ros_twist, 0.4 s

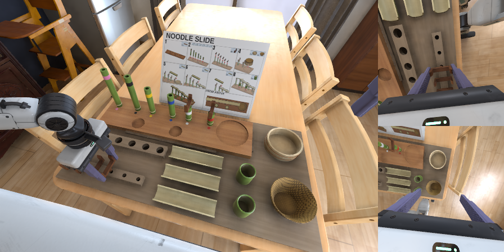R 409 -285 1074, 0 0 -100, 0 -100 0, 128. L 303 329 771, 0 0 -100, -100 1 0, 65. Base. Head 14 52. Camera 143 18 1279, 60 15 -79, 24 -97 0

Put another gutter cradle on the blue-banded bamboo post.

right_twist: {linear: {x: 0.000, y: 0.000, z: 0.000}, angular: {x: 0.00, y: 0.00, z: 0.00}}
right_gripper: {position: 0.128}
left_twist: {linear: {x: 0.149, y: -0.069, z: 0.111}, angular: {x: 0.00, y: 0.00, z: 0.00}}
left_gripper: {position: 0.055}
cmd_vel: {linear: {x: 0.000, y: 0.000}, angular: {z: 0.000}}
head: {pan: 0.00, tilt: 0.00}
